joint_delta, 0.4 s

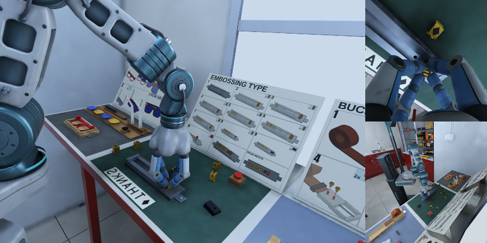R joints 19 49 13 121 0 46 67, 339 -355 40, 0 0 -100, -71 -71 0, 11, tips 0 -15 156, 17 0 157, 0 15 156, -17 0 157. Torso joints 537. Base. Camera -135 -365 401, 93 -3 -38, 0 -100 7

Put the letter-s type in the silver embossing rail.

R464493492514499494544489t500504499i490500495m500492496r509500496 B500500500
